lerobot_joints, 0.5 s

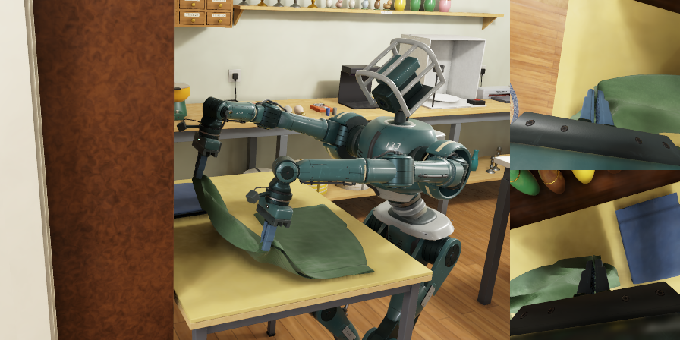R joints 106 23 -93 46 -89 91 -144, 657 -235 989, 24 -4 -97, -22 -98 -1, 4. L joints 103 11 -106 43 -76 78 -162, 667 134 907, 22 -3 -98, -21 -98 -2, 5. Torso joints 266. Base. Camera 1481 1174 1554, -56 -76 -32, -81 58 5
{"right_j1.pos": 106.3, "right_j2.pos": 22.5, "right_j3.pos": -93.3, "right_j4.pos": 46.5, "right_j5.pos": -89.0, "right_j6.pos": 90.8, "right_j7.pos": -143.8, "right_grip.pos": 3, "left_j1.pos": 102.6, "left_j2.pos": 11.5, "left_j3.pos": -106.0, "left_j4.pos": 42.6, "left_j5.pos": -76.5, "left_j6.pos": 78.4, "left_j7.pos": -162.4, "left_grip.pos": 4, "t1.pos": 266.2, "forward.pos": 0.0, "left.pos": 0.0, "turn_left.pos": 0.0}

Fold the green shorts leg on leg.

{"right_j1.pos": 111.5, "right_j2.pos": 25.7, "right_j3.pos": -90.9, "right_j4.pos": 54.2, "right_j5.pos": -84.3, "right_j6.pos": 100.8, "right_j7.pos": -138.7, "right_grip.pos": 5, "left_j1.pos": 105.2, "left_j2.pos": 12.4, "left_j3.pos": -105.3, "left_j4.pos": 44.0, "left_j5.pos": -74.4, "left_j6.pos": 85.0, "left_j7.pos": -162.2, "left_grip.pos": 0, "t1.pos": 266.2, "forward.pos": 0.0, "left.pos": 0.0, "turn_left.pos": 0.0}
